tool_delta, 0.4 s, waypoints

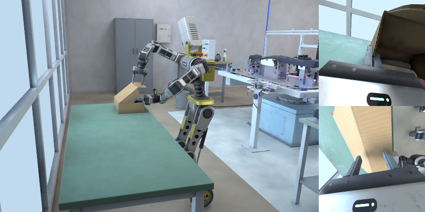R -166 367 2182, -20 98 -5, 94 21 26, 62. L -173 470 2065, -96 -6 -26, -26 0 96, 2. Base. Camera 580, 0 25 97, 100 -2 0

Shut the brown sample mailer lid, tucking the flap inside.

R500502510 L501500500500501500498 B500500500
